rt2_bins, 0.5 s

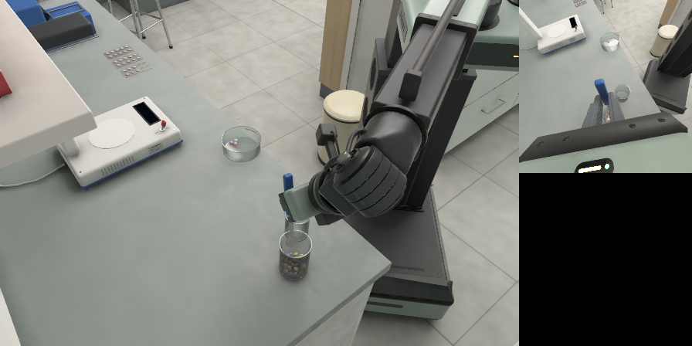R 612 -364 197, -50 -36 -79, -58 81 0, 15. Camera 1092 -348 767, -68 -11 -72, -14 99 -1

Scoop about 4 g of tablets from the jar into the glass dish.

0 128 128 88 128 128 128 255
